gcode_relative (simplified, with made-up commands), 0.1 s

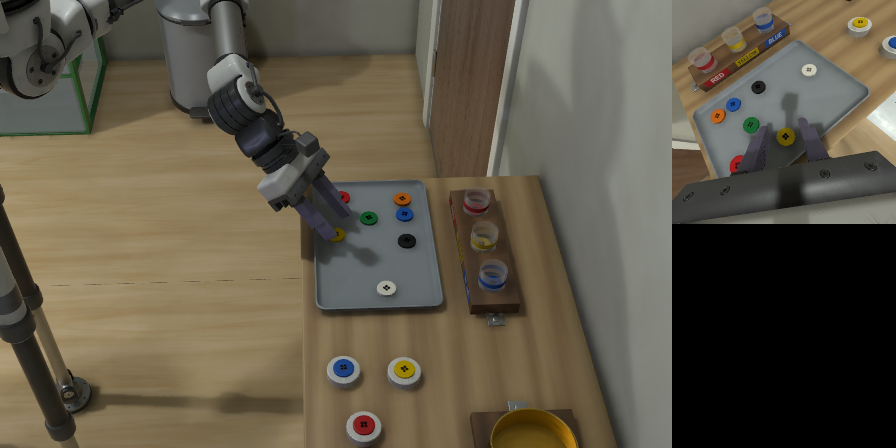R 603 -299 40, 45 -52 -73, -76 -65 0, 40. Base. Camera 238 -1142 975, 28 64 -72, 92 -40 0

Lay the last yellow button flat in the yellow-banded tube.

G91 G1 X0.6 Y0.1 Z-6.6
